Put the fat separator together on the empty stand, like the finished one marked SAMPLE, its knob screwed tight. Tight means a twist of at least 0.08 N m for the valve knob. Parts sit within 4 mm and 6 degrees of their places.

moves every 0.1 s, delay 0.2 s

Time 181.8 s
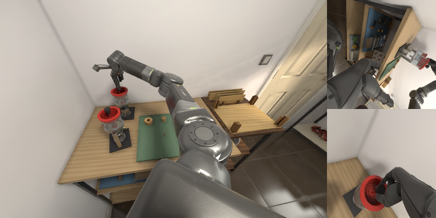C541 R423589415499600500453499588012t514526624i515564625m506544568r491540560l479540555e506559363 L433631251546458578508414450096t515512623i521394624m504394625r487393622l472396602e465624141 E437541

R499507500500554499500m500500497r500501498l500501498
R500507499499548499500
R500507499499542498500
R500506499499536498500t505521494i503480493m500501499
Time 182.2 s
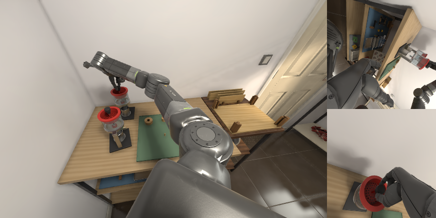C541 R423589416498600501513500599012t514526624i515564625m506544565r491540558l479540553e491558359 L433631251546458578508414450096t515512623i521394624m504394625r487393622l472396602e465624141 E437541

R500501499500523499500t502507498i501493498m500501500
R500497499500507499500t500499500i500501500m500500501
R500497501500486499500t500499500i500501500e519501512
R501497500500470500500t500498500i500501500
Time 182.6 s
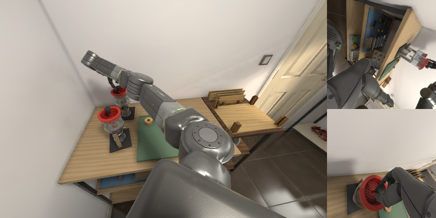C541 R423589415499600501557500582014t514526624i516565625m506545564r491541557l479541552e475553351 L433631251546458578508414450096t515512623i521394624m504394625r487393622l472396602e466624141 E437541

R502498499500460500500t500498500i500502500
R502498498499451500500t500495500i500506500m500500501r500499502l500499501
R500498498499443500500i500506500m500499505r500499504l500499504
R500498498500439500500t501497500m500500506l500499503
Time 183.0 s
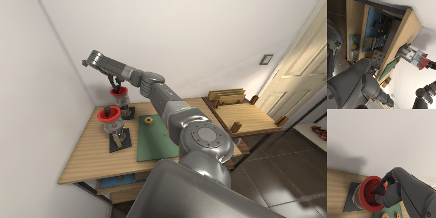C541 R423588415500600500520500598018t514523624i516567625m506544565r491541557l479541552e486555357 L433631251546459578508414450096t515512623i521394624m504394625r487393622l472396602e465624141 E437541

R500498499500439501500t501500500m500500506e542503509
R500498499500442501500m500500505r500500502l500500502
R500498500500445501500r499500505l500500505
R499498499500449501500t500504500i499496500
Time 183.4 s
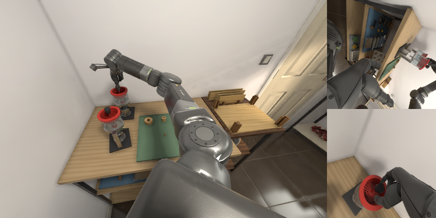C541 R423588415501600500452501588023t514520624i516573625m506544571r491540561l478539555e505558362 L433631251546459578508414450096t515512623i521394624m504394625r487393622l472396602e465624141 E437541

R498498500500450501500
R498499500500454501500t500504500i499496500
R499499499500470501500t500503501i500495500l501500500
Rt500503501i500495500
